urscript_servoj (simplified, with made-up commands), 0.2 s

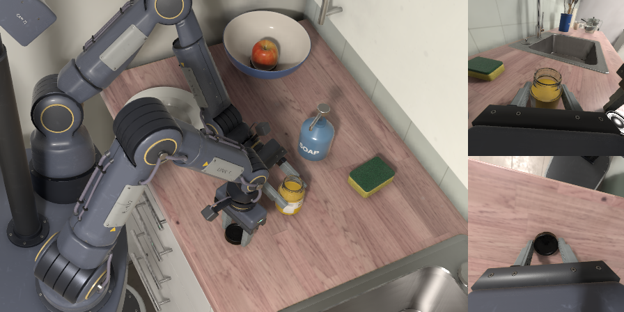R joints -46 39 -32 109 0 44 -14, 413 -82 15, -1 0 -100, -53 85 0, 50. L joints -3 47 4 112 127 39 3, 549 -21 48, 58 -75 -33, -79 -61 0, 59. Torso joints 523. Camera 98 -969 1445, 19 60 -78, 98 -20 9
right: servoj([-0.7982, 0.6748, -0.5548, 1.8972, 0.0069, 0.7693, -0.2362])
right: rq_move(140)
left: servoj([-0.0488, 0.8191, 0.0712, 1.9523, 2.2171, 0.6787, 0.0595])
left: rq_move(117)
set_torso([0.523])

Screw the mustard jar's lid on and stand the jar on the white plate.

right: servoj([-0.7918, 0.6306, -0.5258, 1.8876, -0.0449, 0.8080, -0.3388])
right: rq_move(163)
left: servoj([-0.0479, 0.8204, 0.0709, 1.9522, 2.2169, 0.6795, 0.0594])
left: rq_move(140)
